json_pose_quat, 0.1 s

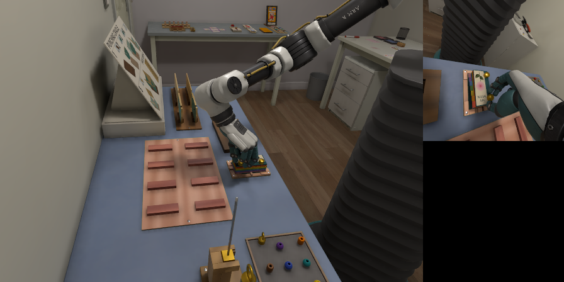R 312 -431 813, 0 0 -100, -17 99 0, 18, tips 14 30 124, 24 63 126, 6 64 125, -10 40 66, -22 39 60. Base. Camera 892 -176 1310, -70 -44 -57, -56 82 5
{"arm": {"position": [0.312, -0.431, 0.813], "rotation": [0.002, -0.086, 0.996, -0.001], "gripper": 0.018, "thumb": [0.014, 0.030, 0.124], "index": [0.024, 0.063, 0.126], "middle": [0.006, 0.064, 0.125], "ring": [-0.010, 0.040, 0.066], "little": [-0.022, 0.039, 0.060]}, "base": [0.000, 0.000, 0.000]}

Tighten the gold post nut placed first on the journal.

{"arm": {"position": [0.313, -0.432, 0.814], "rotation": [0.002, -0.085, 0.996, -0.001], "gripper": 0.017, "index": [0.024, 0.062, 0.125], "middle": [0.006, 0.063, 0.125], "ring": [-0.010, 0.040, 0.065], "little": [-0.022, 0.039, 0.059]}}
